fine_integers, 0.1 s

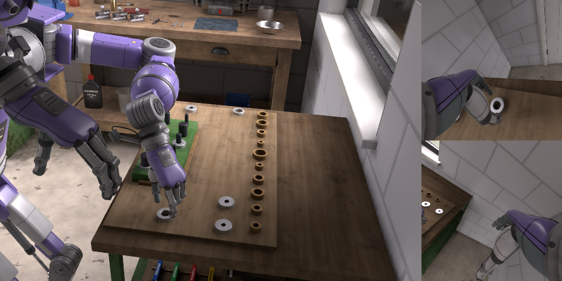R 457 -337 325, 0 0 -100, 100 0 0, 96, tips 15 -12 123, 21 106 124, 4 106 125, -13 107 122. L 493 -49 47, 0 0 -100, -77 64 0, 32, tips 15 -15 124, 15 -78 126, 7 -44 74, -10 -40 66. Base. Camera 742 -783 690, -17 84 -51, 97 22 4
45708,-33733,32538,22219,22208,14,9600,1493,-1203,12306,2112,10565,12424,394,10634,12532,-1255,10669,12163,49279,-4925,4689,13274,-28463,14,3152,1546,-1452,12442,1491,-7832,12563,659,-4377,7393,-983,-4035,6587,0,0,0

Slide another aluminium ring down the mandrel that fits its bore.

45712,-33731,32535,22219,22208,12,9600,1492,-1200,12307,2113,10562,12425,393,10631,12533,-1256,10666,12164,49265,-4925,3211,13269,-28460,22,2528,1538,-1836,12439,1491,-7276,12563,620,-4355,7354,-982,-4027,6557,1,3,0
